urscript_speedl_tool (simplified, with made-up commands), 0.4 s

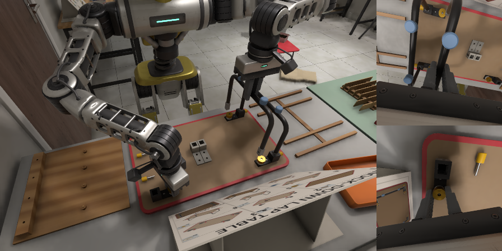R -58 552 282, 0 100 0, -62 0 79, 25. L 175 374 482, 0 100 0, -95 0 -32, 13. Base. Camera 591, -1 72 69, 100 2 0

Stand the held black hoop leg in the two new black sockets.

right: speedl(in_tool([0.000, 0.000, 0.000, 0.00, 0.00, 1.47]), a=5)
right: rq_move(255)
left: speedl(in_tool([0.000, 0.000, 0.000, 0.00, 0.00, 0.00]), a=5)
left: rq_move(255)
set_base([0.000, 0.000, 0.000])
